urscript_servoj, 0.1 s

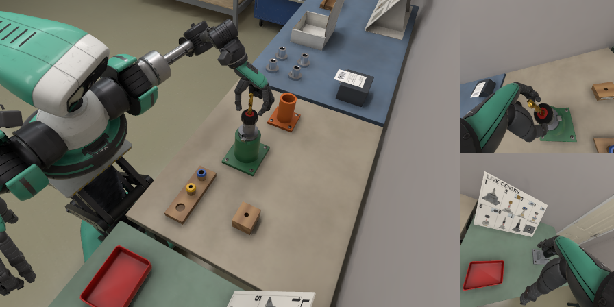R joints 156 63 -88 105 -86 114 -122, 414 -294 1234, 0 0 -100, 93 -36 0, 96, tips 15 -12 123, 21 106 124, 4 106 125, -13 107 122, -28 104 102. L joints 144 83 -95 119 88 -95 67, 458 330 1098, 4 -24 -97, -87 -48 8, 52, tips 15 -16 124, 24 -79 126, 6 -86 125, -10 -40 66, -22 -39 59. Torso joints 171. Base. Camera 796 -253 1708, -36 52 -78, 81 59 1
servoj([2.7270, 1.0996, -1.5302, 1.8358, -1.5094, 1.9961, -2.1312]) # right
rq_move(0) # right
set_thumb([0.015, -0.012, 0.123]) # right
set_index([0.021, 0.106, 0.124]) # right
set_middle([0.004, 0.106, 0.125]) # right
set_ring([-0.013, 0.107, 0.122]) # right
set_little([-0.028, 0.104, 0.102]) # right
servoj([2.5187, 1.4464, -1.6557, 2.0693, 1.5305, -1.6561, 1.1780]) # left
rq_move(117) # left
set_thumb([0.015, -0.016, 0.124]) # left
set_index([0.024, -0.079, 0.126]) # left
set_middle([0.006, -0.086, 0.125]) # left
set_ring([-0.010, -0.040, 0.066]) # left
set_little([-0.022, -0.039, 0.059]) # left
set_torso([0.171])
set_base([0.000, 0.000, 0.0000])

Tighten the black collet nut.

servoj([2.5174, 1.4442, -1.6469, 2.0961, 1.4962, -1.6788, 1.2929]) # left
rq_move(90) # left
set_thumb([0.015, -0.009, 0.125]) # left
set_index([0.024, -0.084, 0.126]) # left
set_middle([0.006, -0.086, 0.126]) # left
set_ring([-0.010, -0.040, 0.065]) # left
set_little([-0.021, -0.039, 0.059]) # left
